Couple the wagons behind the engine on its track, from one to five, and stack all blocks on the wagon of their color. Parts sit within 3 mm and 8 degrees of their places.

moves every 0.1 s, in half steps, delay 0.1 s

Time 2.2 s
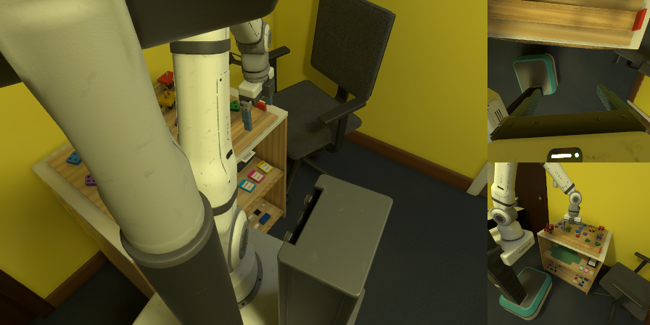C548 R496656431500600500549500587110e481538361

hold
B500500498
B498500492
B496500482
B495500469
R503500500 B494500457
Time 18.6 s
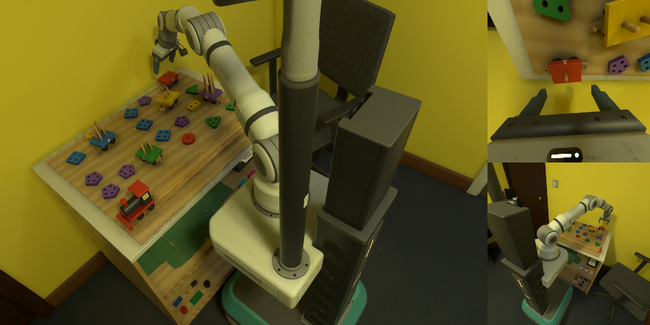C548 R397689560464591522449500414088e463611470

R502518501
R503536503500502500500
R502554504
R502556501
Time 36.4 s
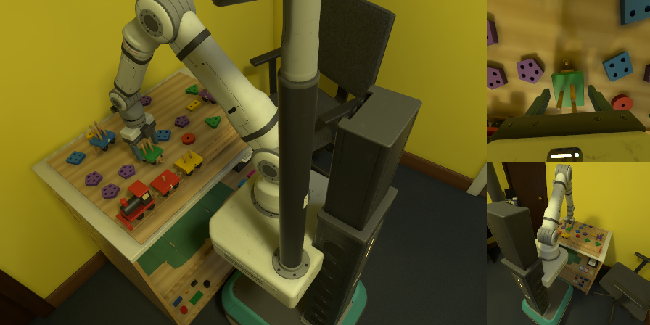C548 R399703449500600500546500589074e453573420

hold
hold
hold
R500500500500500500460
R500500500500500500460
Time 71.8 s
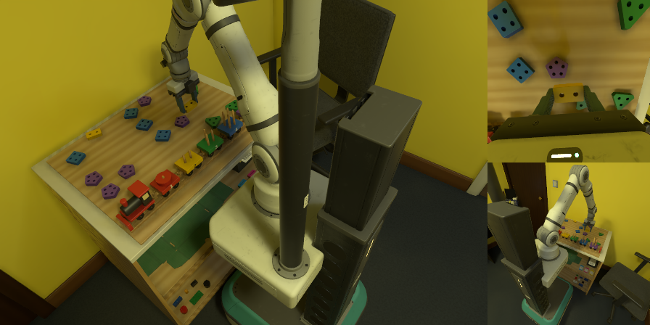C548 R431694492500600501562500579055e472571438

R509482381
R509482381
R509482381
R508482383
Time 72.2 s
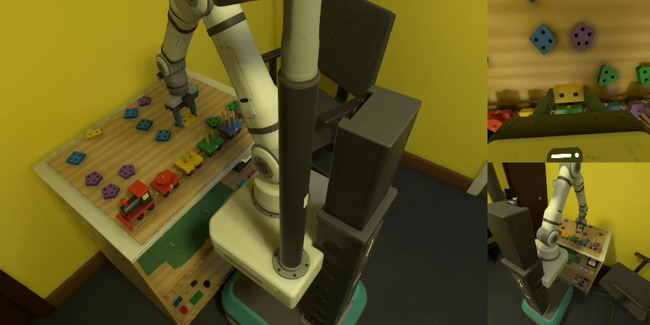C548 R433690468500600501562499578055e476562423

R508484383
R507488390
R507494403
R504502431
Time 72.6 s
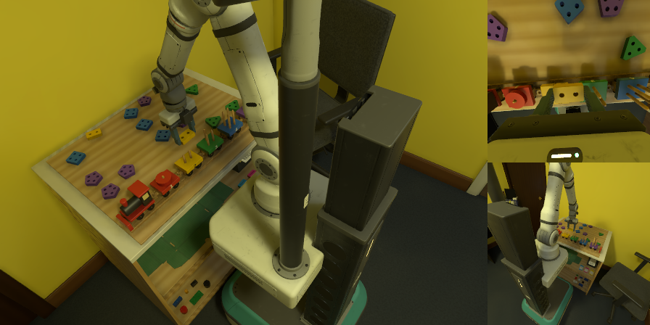C548 R436687444500600501562499578055e483556409

R501508457499502502500
R500508482
R501502493
hold
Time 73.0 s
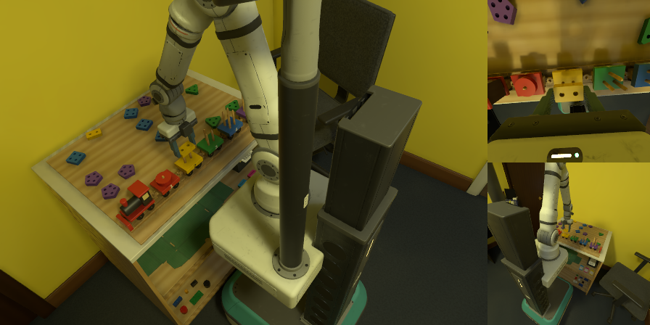C548 R436688434500600500563500578055e484555404

hold
R496506502
R496512502498500499500
R496516502
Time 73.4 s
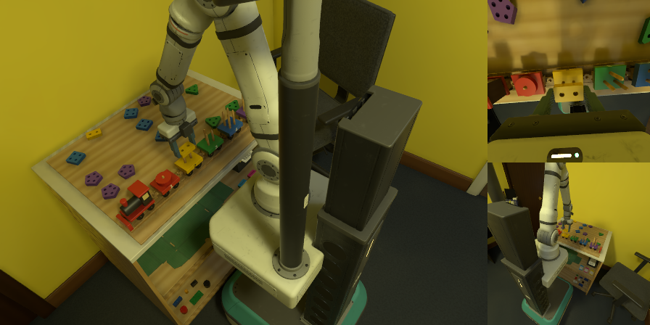C548 R436688434500600500563500578055e484555405

R499520502
R500530500
R500538500
R500538500
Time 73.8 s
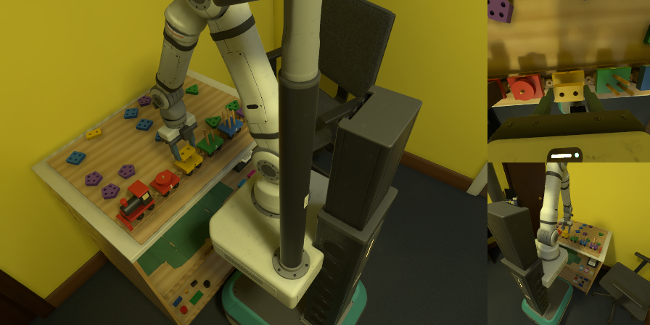C548 R436693434500600499563500578055e480557407

R500528500
R500514500
hold
hold
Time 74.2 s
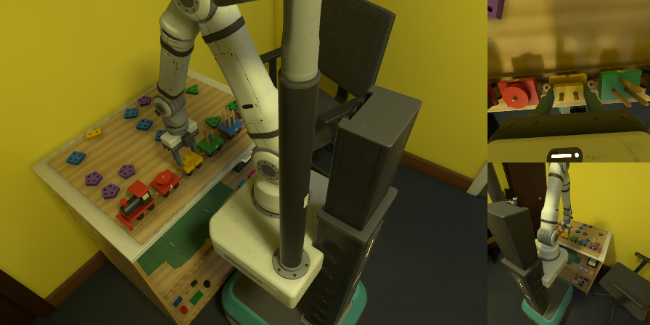C548 R436699434500600499563500578055e475559410

hold
R500500500500500500514
hold
hold
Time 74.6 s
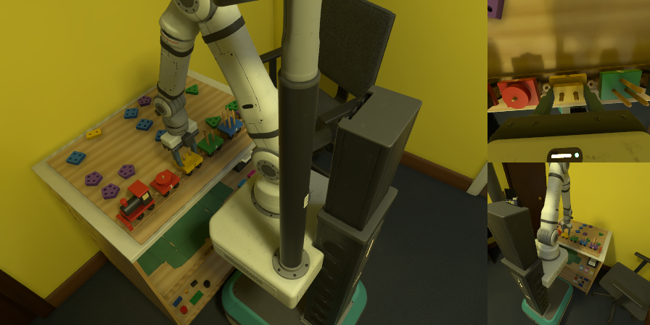C548 R436699434500600499563500578055e475559410

hold
R500496500
R491478505
R477458512502502501500
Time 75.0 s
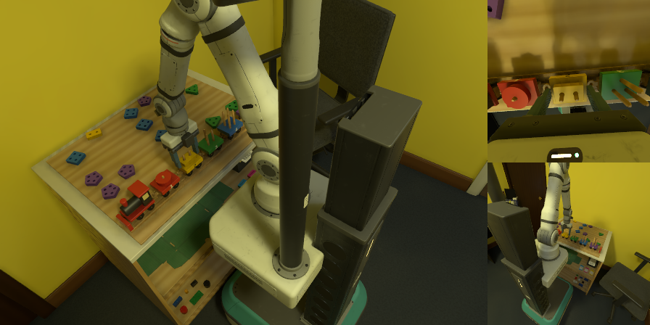C548 R436698434500600499563500578069e475559410

R445462530503506503500
R415478544503512503500
R395498553503514503500
R393506555503512503500
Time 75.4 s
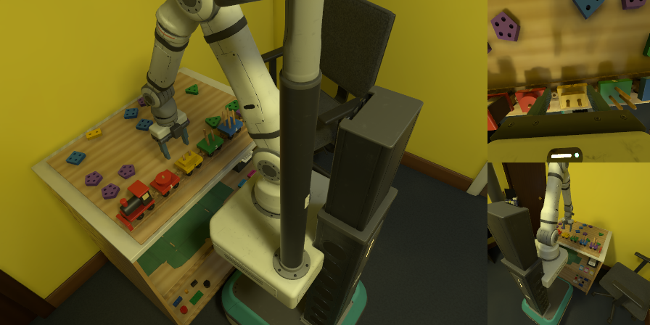C548 R425692439499600501566500575069e474559410

R396508555503512505500
R395510556503512505500
R395512556505512504500
R393512555506512505500
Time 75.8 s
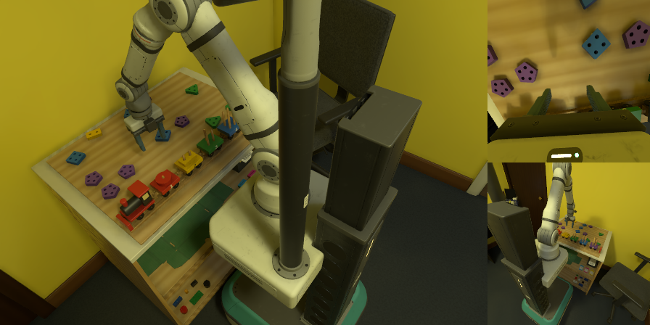C548 R403693450497600503573500568069e461567417

R395512553506514505500
R396512555505514504500
R396512555505512504500
R396512555506512505500
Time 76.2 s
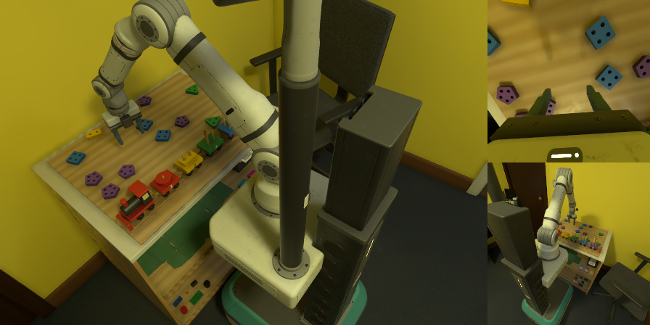C548 R381696462495600507579499561069e447579423

R396512555506512505500
R396512555505512504500
R395514556505512504500
R396516555506512505500
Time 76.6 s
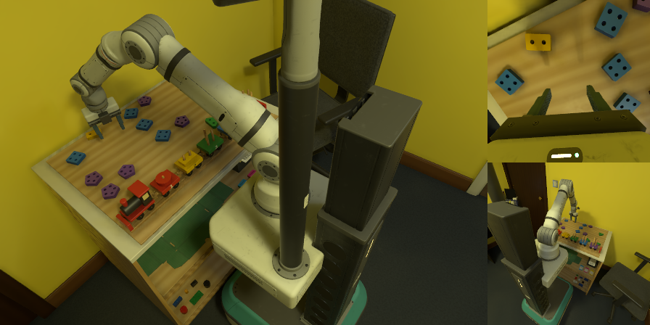C548 R359698473494599511584499554069e435595429

R404518551506512505500
R418522544505510504500
R443522531503508503500
R468520518
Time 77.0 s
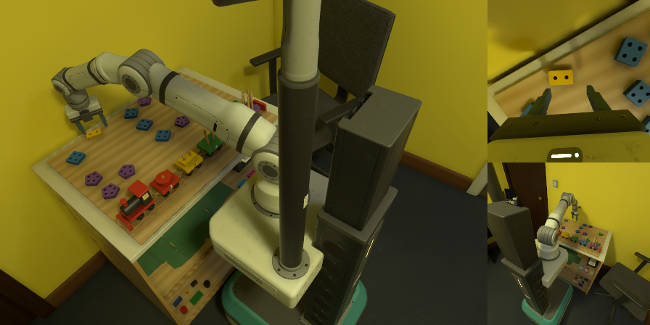C548 R340702483493599514588499547069e424619434

R485510509
hold
hold
hold
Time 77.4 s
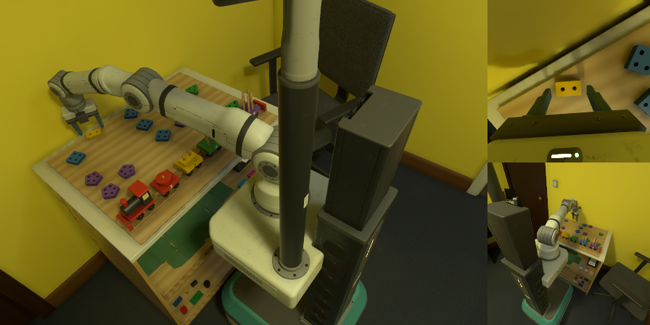C548 R335705485493599515589500545069e421630435

hold
hold
R498514499
R497530500502502501500
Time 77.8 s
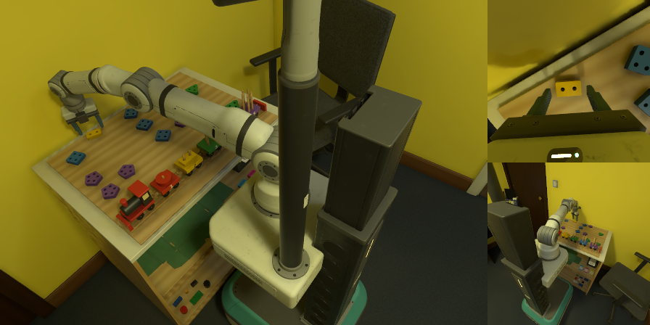C548 R335705485492599515589500545069e421629435

R500536500
R500526500
R500512500
hold
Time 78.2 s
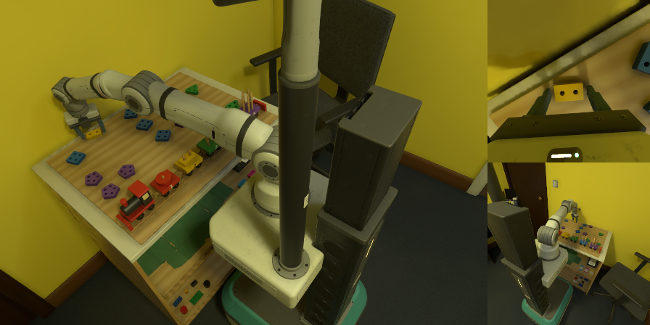C548 R335711485492598516590500544069e420632435

hold
R501498498
hold
hold
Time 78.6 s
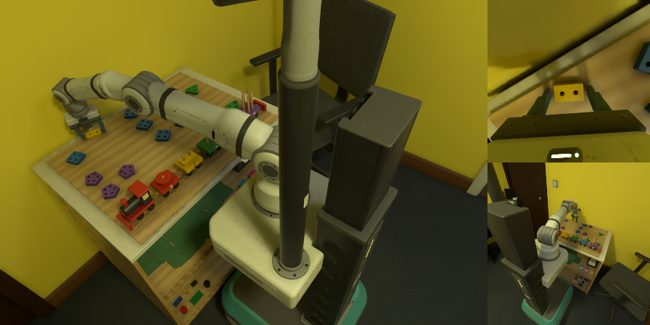C548 R335711485492598516590500544069e420633435

R500500500500500500460
R500500500500500500460
R500500500500500500460
R500498500500500500460
R500498500500500500490
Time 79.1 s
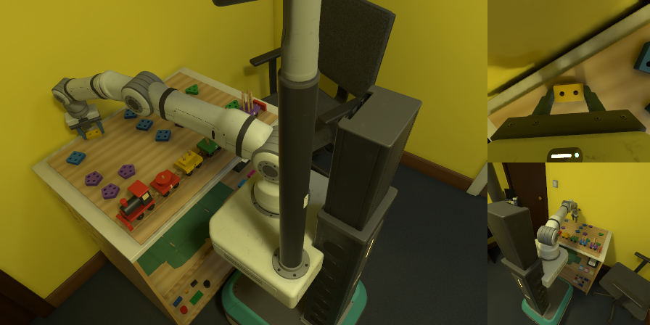C548 R335712485492598516590500544056e420633435

R500500500500500500490
R503496500500500500490
R505474497
R512448494500498500500
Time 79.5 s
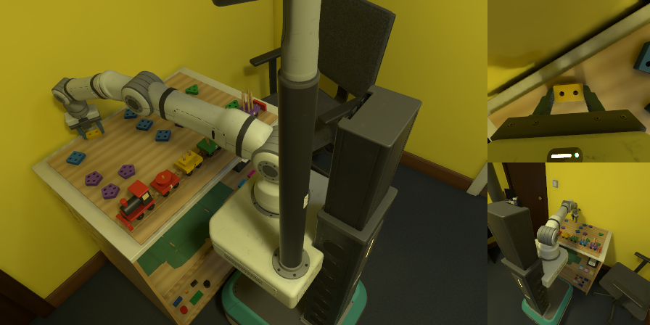C548 R335711485492598516590500544055e420632435

R535434482500494500500
R562432468500492500500
R584442455498490499500
R594458451498490499500
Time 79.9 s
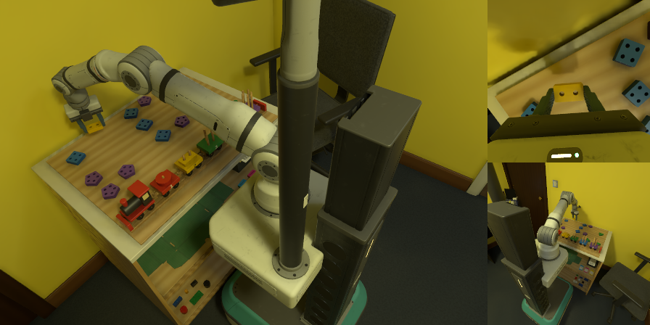C548 R344698481491598516588500548055e426613432

R597478450498490499500
R599484449498488499500
R600486447498488499500
R600488447500488497500
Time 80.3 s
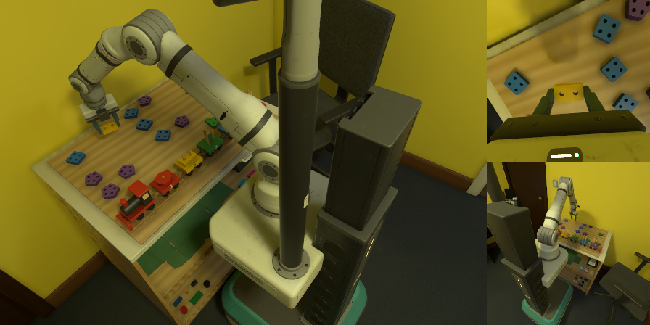C548 R364693470489598515583501555055e439589426

R601488448500488497500
R600488447498488499500
R600486447498488499500
R600488447498488499500
